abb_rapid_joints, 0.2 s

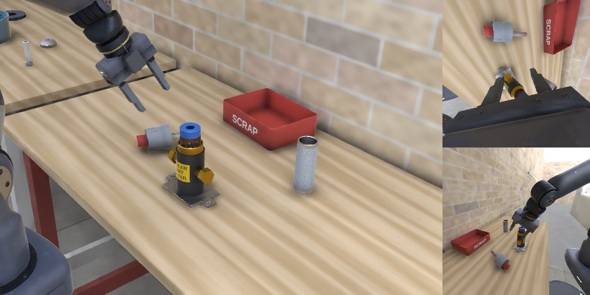R joints -13 17 101 -33 48 -39, 495 9 1027, 38 -33 -87, 85 -24 47, 60. Torso joints 490. Base. Camera -315 -719 1509, 72 49 -49, 57 -82 2
MoveAbsJ [-13.0,16.5,101.1,-32.6,48.3,-39.0], vmax, fine, tool0;
g_MoveTo 59.9;
Set_torso [490.2];
Set_base [0.0,0.0,0.0];

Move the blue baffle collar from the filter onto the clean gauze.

MoveAbsJ [-4.6,10.9,104.0,-22.0,44.1,-29.7], vmax, fine, tool0;
